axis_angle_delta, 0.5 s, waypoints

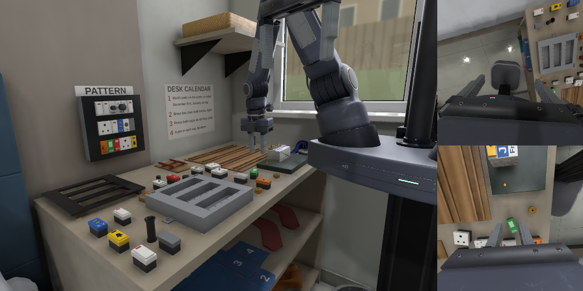R 183 -410 881, -7 -2 -100, -31 95 0, 35. L 445 -34 1147, 0 0 -100, 0 -100 0, 110. Base. Camera 777 249 1093, -53 -82 -21, -84 54 -3

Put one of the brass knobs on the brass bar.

right position: 10.1 10.5 -1.3; rotation: -0.27 0.95 0.14 2.7
left position: 0.0 0.0 0.0; rotation: -0.86 -0.51 0.05 0.1
base: 0.0 0.0 0.0
